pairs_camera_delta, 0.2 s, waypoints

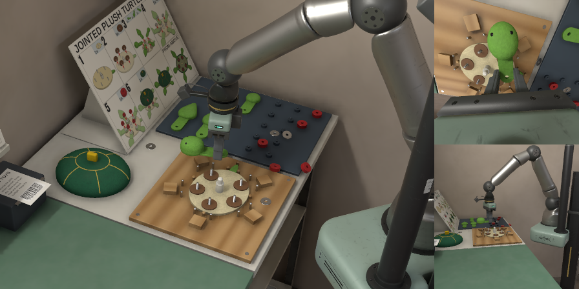R 4 13 1667, -6 79 61, 11 -60 79, 27. Base. Camera 1104, 6 -79 -61

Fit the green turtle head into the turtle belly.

position x=-11 y=+36 z=-48 rotation rx=+1.9 ry=-27.9 rz=-21.2 grip=-27 | base forward=+0 left=+0 turn_left=+0.0
